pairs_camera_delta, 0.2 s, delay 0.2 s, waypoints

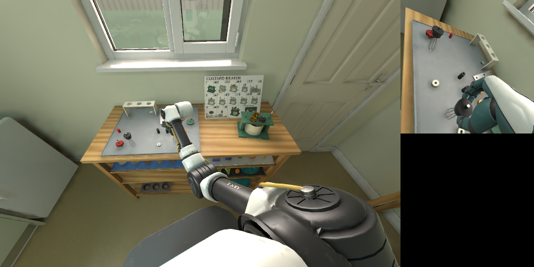R -162 -16 786, 1 67 74, -75 -49 44, 33, tips 15 22 125, 24 70 126, 6 70 125, -10 40 60, -21 40 54. Base. Head -25 48. Camera 1542, 0 -67 -74

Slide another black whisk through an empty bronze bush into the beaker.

position x=+20 y=-20 z=-22 grip=-14 thumb thumb_x=+2 thumb_y=+16 thumb_z=-3 index index_x=-1 index_y=-8 index_z=-2 middle middle_x=+0 middle_y=-7 middle_z=-2 ring ring_x=-1 ring_y=+2 ring_z=-4 little little_x=+0 little_y=+2 little_z=-3 | base forward=-1 left=+0 turn_left=+0.1
